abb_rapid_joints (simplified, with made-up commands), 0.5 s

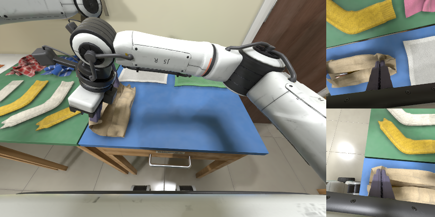R joints 89 -7 -79 88 -95 74 11, 354 229 870, 2 45 -89, 99 -10 -3, 2. L joints 114 32 -112 81 110 -86 127, 530 206 870, 0 3 -100, 99 -11 0, 2. Torso joints 218. Base. Head 0 52. Camera 145 0 1180, 62 0 -78, 0 -100 0
T_ROB_R: MoveAbsJ [89.4,-7.1,-78.9,88.1,-94.5,74.4,11.4], v10, fine, tool0;
T_ROB_R: g_MoveTo 2.1;
T_ROB_L: MoveAbsJ [114.3,32.2,-112.4,80.9,110.2,-86.3,127.2], v10, fine, tool0;
T_ROB_L: g_MoveTo 2.5;
Set_torso [218.1];
Set_base [0.0,0.0,0.0];
Set_head [0.1,51.6];

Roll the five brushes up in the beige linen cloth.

T_ROB_R: MoveAbsJ [91.4,-2.4,-76.7,93.2,-91.6,77.8,10.8], v80, fine, tool0;
T_ROB_R: g_MoveTo 0.0;
T_ROB_L: MoveAbsJ [116.5,25.6,-112.8,78.0,111.7,-89.1,132.3], v80, fine, tool0;
T_ROB_L: g_MoveTo 0.0;
Set_torso [219.1];
Set_head [0.2,51.6];
